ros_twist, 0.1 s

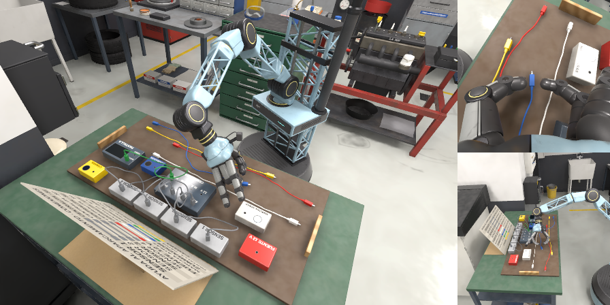R 693 460 50, -40 56 -72, 72 68 12, 23, tips 0 -24 158, 30 125 157, 0 22 160, -30 122 159. Base. Camera 1082 889 704, -44 -58 -68, -83 56 5

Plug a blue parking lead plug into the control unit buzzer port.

twist: {linear: {x: -0.002, y: 0.005, z: -0.074}, angular: {x: 0.07, y: 0.08, z: 0.08}}
gripper: {position: 0.023}
thumb: {thumb_x: 0.000, thumb_y: 0.000, thumb_z: 0.000}
index: {index_x: 0.000, index_y: 0.000, index_z: 0.000}
middle: {middle_x: 0.000, middle_y: 0.000, middle_z: 0.000}
ring: {ring_x: 0.000, ring_y: 0.000, ring_z: 0.000}
cmd_vel: {linear: {x: 0.000, y: 0.000}, angular: {z: 0.00}}
